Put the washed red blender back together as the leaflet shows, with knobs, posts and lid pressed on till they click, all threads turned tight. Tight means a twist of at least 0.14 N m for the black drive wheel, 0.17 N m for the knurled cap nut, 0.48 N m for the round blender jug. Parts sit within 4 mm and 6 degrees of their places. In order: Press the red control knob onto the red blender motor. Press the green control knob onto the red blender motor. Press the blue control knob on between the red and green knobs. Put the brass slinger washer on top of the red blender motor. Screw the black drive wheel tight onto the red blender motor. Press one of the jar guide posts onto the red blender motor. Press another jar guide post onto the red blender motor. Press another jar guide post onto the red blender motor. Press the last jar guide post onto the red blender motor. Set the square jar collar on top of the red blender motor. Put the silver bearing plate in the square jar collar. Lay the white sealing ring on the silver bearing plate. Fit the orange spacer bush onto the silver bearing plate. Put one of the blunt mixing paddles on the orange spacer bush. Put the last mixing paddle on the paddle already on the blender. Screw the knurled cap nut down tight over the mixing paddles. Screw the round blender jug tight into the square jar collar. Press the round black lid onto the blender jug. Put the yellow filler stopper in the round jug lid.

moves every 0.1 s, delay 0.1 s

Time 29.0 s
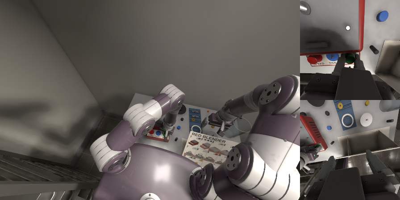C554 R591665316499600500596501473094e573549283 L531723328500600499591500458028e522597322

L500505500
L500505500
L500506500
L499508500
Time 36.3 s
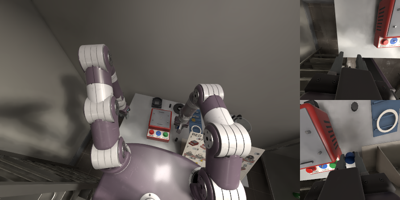C554 R548709330500600501597500478029e551585315 L456684346500600499591500458039e457558331

R443491479499498501500
R439495495499497500500
R441501507
R453516509500498501500
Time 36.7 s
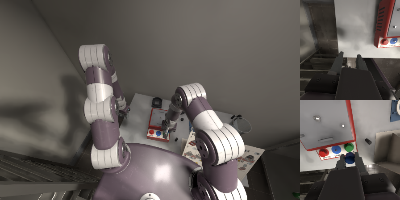C554 R526708328501600500598499481029e532584311 L456684346500600499591500458039e457558331

R468529506
R484529502501499502500
R495521500501499501500
R499511499
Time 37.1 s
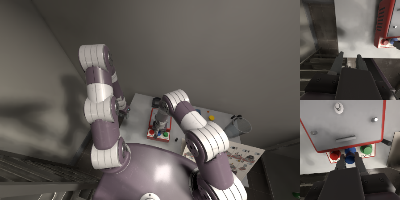C554 R517719330500600500598500483029e525595312 L456684346500600499591500458039e458558331

hold
hold
hold
hold
R502501500
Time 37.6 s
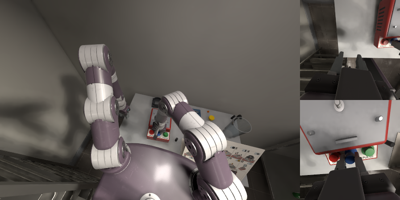C554 R517720330500600500598500483029e525596313 L456684346500600499591499458039e457558331

R503502500
R503502499
R502503499
R502504499
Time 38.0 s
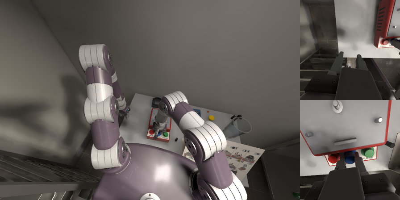C554 R517721330500600500598500483029e525597313 L456684346500600499591499458039e457558331

R501504499
R501504499 L501499499
R500504499
R500505499
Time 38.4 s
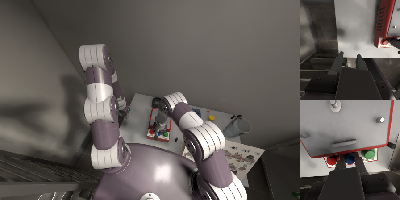C554 R518723330500600500598500483029e525599314 L456684346500600499591499458039e457558331

R501505499
R501505499
R501506499
R501508499
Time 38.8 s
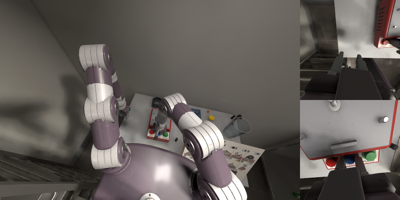C554 R518725331500600500598500483029e525600314 L456684346500600499591500458039e457558331

R501510499
R501512499
R501514499
R501516499
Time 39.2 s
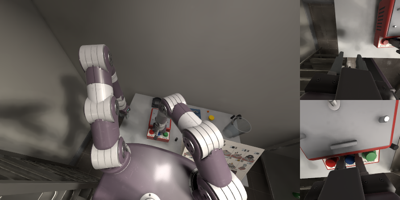C554 R518725331500600501599500483029e525601315 L456684347500600500591500458039e457559333

R501500500
R501500501
hold
hold
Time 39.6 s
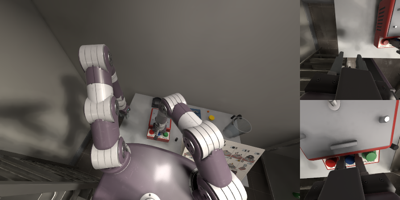C554 R518725330500600500599500483029e525600314 L456684346500600499591499458039e458558331

hold
hold
R501499499500500500500
hold
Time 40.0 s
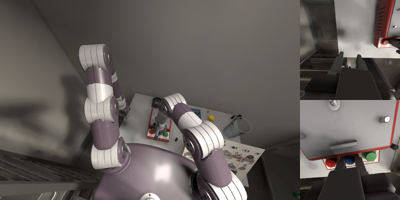C554 R518725330500600500599500483029e525601314 L456684346500600499591499458039e458558331

hold
hold
hold
hold
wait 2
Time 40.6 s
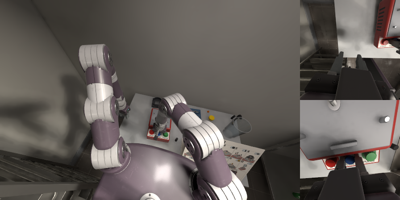C554 R518725330500600500599500483029e525601314 L456684346500600499591499458039e458558331

R501499499500500500510
hold
hold
hold
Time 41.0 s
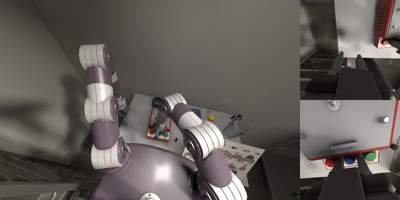C554 R518725330500600500599500483039e525601314 L456684346500600499591499458039e457558331

R500497499
R500486500501500500500
R502472502501501500506
R507456503500502500500
R515448505500503500500
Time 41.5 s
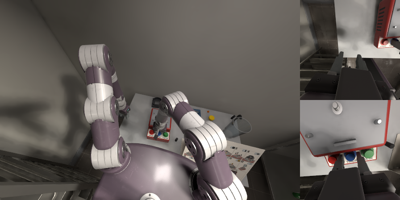C554 R518717331500600501598500482045e527590312 L456684346500600499591499458039e458558331

R529455511500503500500
R542471517499503500500
R551491522499504499500
R556508524500505499500
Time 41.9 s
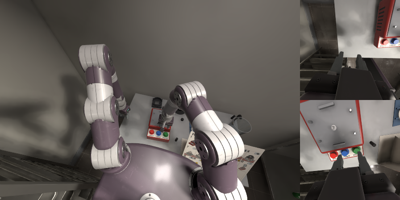C554 R532700337499600501597501477045e541579313 L456684346500600499591499458039e458558331

R557519524500505499500
R557524523500505499500
R557525522500504499500
R557525522501504499500
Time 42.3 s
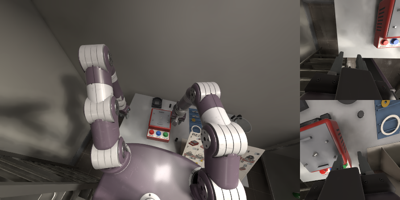C554 R555709348500600499595500470045e558590319 L456684346500600499591499458039e457558331

R556525523501505499500
R556525523501505499500
R556526523501504499500
R555527522501504499500
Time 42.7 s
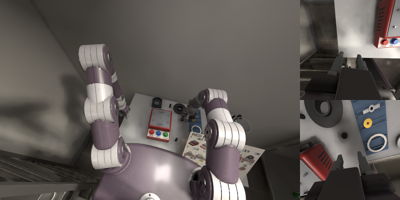C554 R579720358500600499593500464045e573607321 L456684346500600499591500458039e457558331

R549528519501504499500
R540529516501503499500
R525525509501502499500
R511519503501502499500
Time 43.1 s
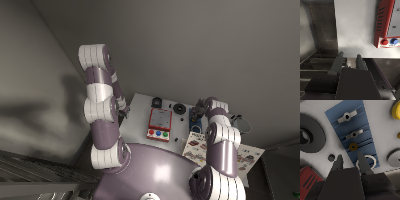C554 R598732367500600499591500459045e581628319 L455684346500600499591500458039e457558330

R504510500
hold
hold
R500500499
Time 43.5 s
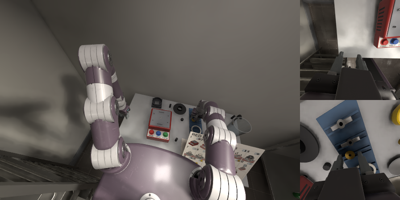C554 R600736367500600500591500458045e582632319 L456684346500600499591500458039e457558331

R500504499
R499508499
R499509498
R499508498
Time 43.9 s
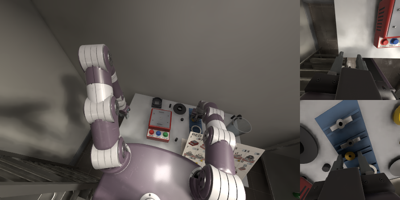C554 R599738367500600500591500458045e581636318 L456684346500600499591500458039e457558331

hold
hold
R500500499
hold
hold
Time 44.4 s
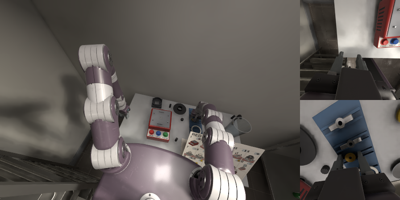C554 R599740367500600500591500458045e581637318 L456684346500600499591500458039e457558331

R500501499500500500500
R500501499500500500460
R500501499500500500460
R500501498500500500469
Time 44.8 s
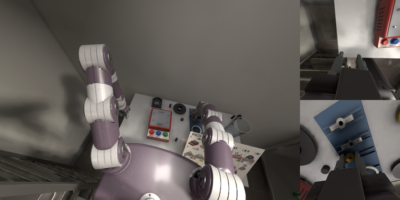C554 R600740368500600500591500458030e581638318 L456684346500600499591500458039e457558331

hold
R500495498
R498484498500499500500
R490470499500498500500
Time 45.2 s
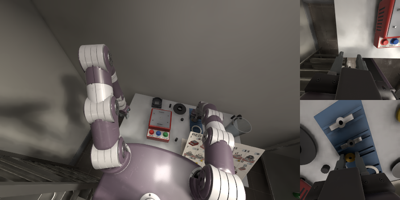C554 R599737367500600500591500459030e581633318 L455684346500600499591500458039e457558331

R476460496500497500500
R463458494499497500500
R453462493499496501500
R448468493499495501500
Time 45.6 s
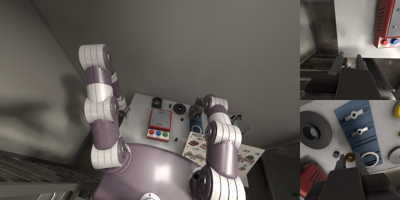C554 R582719365500600501593500464030e574610322 L456684346500600499591500458039e457558331

R445473493499495501500
R444476493499495501500
R444477492499495501500
R443477492500495501500
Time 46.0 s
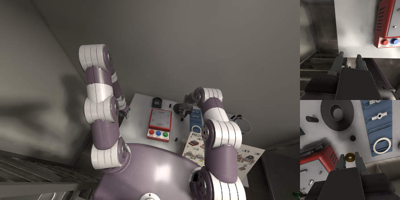C554 R561710363500600500595500470030e559597322 L456684346500600499591500458039e457558331

R443478492500495501500
R443480493499495501500
R442483493499495501500
R446491493500495500500
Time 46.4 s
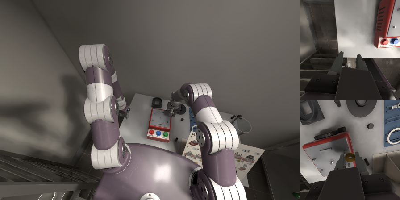C554 R537702360500600500597500477030e543589319 L456684346500600499591500458039e457558331

R455501494500496501500
R469510495500497501500
R485514497500498501500
R495512499500498501500
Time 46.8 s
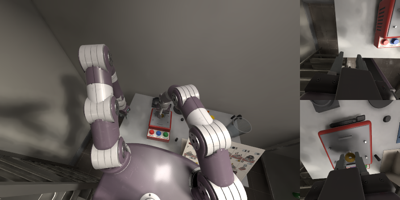C554 R523706358500600499598500482030e535593318 L456684346500600499591499458039e458558331

R499505499
R500500499
hold
hold
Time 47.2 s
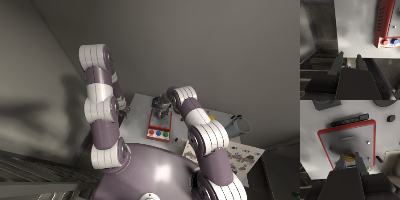C554 R522707358500600500599500483030e534594318 L456684346500600499591500458039e457558331

R501500499
R501502499
R501504499
R501505499
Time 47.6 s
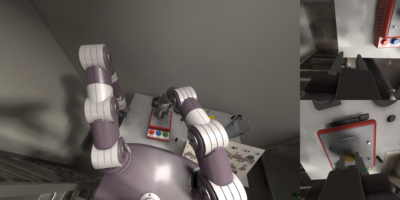C554 R522709358500600500599500483030e534595318 L456684346500600499591499458039e457558331

R501504499
R501504499
R500504498
R500504498
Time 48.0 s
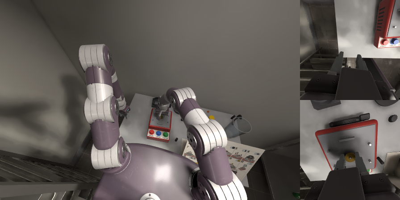C554 R522711358500600500599500483030e534597319 L456684346500600499591499458039e457558331

R501504499
R501504499
R501504499
R501504499
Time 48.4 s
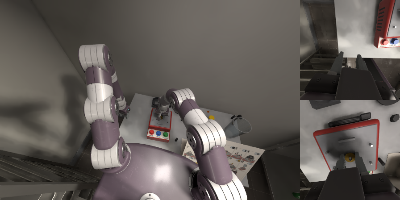C554 R522713358500600500599500483030e534599319 L456684346500600499591499458039e457558331

R501499499
hold
hold
hold
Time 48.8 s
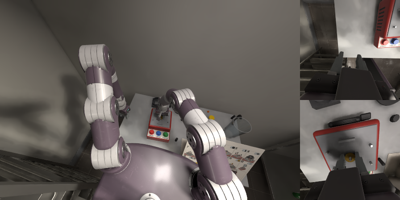C554 R522712358500600499599500483030e534599319 L456684346500600499591499458039e457558331

hold
hold
R500499498500500500510
hold
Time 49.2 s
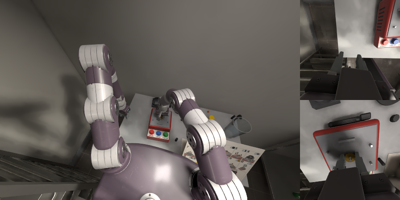C554 R522713358500600500599500483036e534599319 L456684346500600499591499458039e457558331

hold
hold
R502495499
R504485500500498499500
